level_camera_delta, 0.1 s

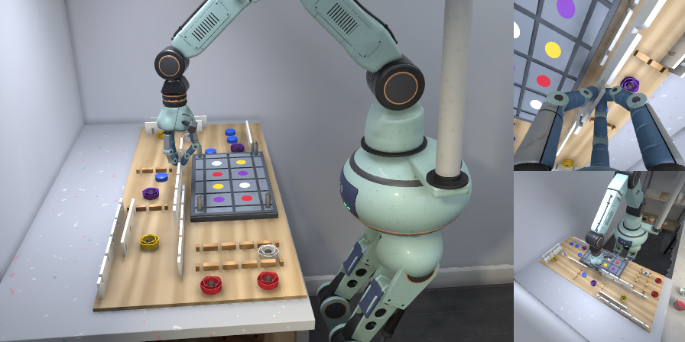R -200 579 1208, 0 100 -6, -100 0 -7, 0, tips 0 -10 145, 5 5 144, -4 5 145. Base. Camera 685, 0 45 89, 100 0 0

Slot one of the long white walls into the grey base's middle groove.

R529482532500500498558t500539466i460475447m539475443 B500500500
